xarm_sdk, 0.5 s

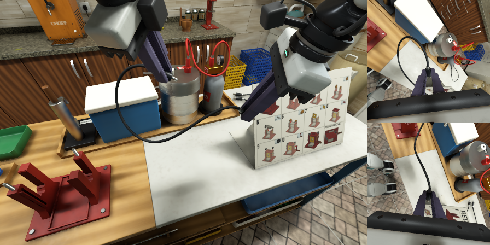R 429 -184 278, 25 21 -95, 94 -28 19, 17. L 477 8 363, 44 -23 -87, 78 -38 49, 17. Base. Head -5 44. Camera 152 -7 525, 72 -6 -70, -9 -100 0
right.set_servo_cartesian([429.1, -184.4, 277.5, 168.6, -15.3, 76.6])
right.set_gripper_position(110)
left.set_servo_cartesian([477.2, 8.3, 363.4, 150.4, 0.8, 63.6])
left.set_gripper_position(110)
base.move(0.0, 0.0, 0.0)
head.move(-5.0, 44.1)

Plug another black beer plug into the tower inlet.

right.set_servo_cartesian([428.9, -185.0, 277.6, 168.6, -15.3, 76.6])
right.set_gripper_position(0)
left.set_servo_cartesian([477.1, 7.7, 364.5, 150.3, 0.7, 63.6])
left.set_gripper_position(0)
base.move(0.0, 0.0, -5.3)
head.move(-4.9, 44.1)
